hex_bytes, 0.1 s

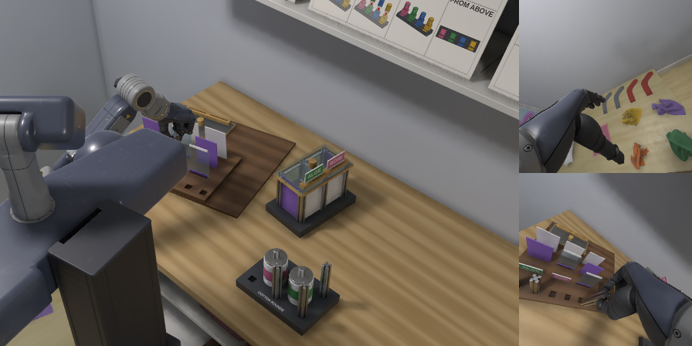R -203 1091 1366, 0 100 0, 70 0 72, 4, tips 15 31 124, 16 57 125, 7 45 63, -10 41 57, -22 41 51. L -764 955 1070, 0 100 0, 85 0 -53, 96, tips 15 12 123, 21 -106 124, 4 -106 125, -13 -107 122, -28 -104 102. Base. Camera 1292, 1 66 75, 100 -1 0

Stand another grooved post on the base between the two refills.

6B7849827800808937FFF800800800800800800800800800800800800800800800800800800800800800000800800800800800800800800800800800800800800800800800800
